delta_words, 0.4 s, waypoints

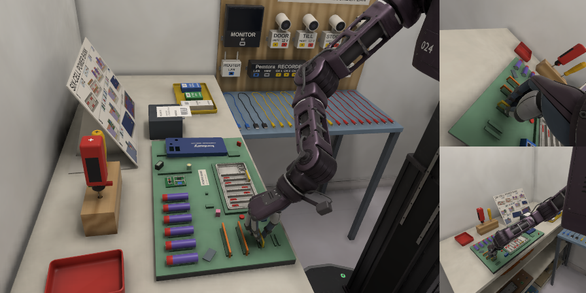R 128 559 502, 0 100 0, -98 0 -19, 0, tips 12 32 104, 20 44 106, 5 45 105, -8 34 52, -17 33 47. Base. Camera 603, 4 55 83, 100 -7 0

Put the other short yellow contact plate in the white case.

R left 6 up 27 away 11 tipaway 0t501509497i499494498m500495498r500500497l500500497
